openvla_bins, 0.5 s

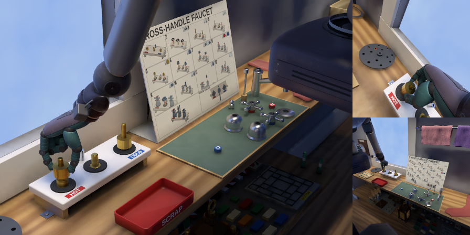R -249 105 1149, -4 92 38, -98 -12 19, 18, tips 15 24 124, 15 69 125, 6 45 62, -10 43 56, -22 42 51. Base. Camera 734, 1 -88 -47

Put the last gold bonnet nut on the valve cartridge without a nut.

128 136 132 128 128 128 7 128 128 128 128 128 128 128 128 128 128 128 128 128 128 128 128 128 128
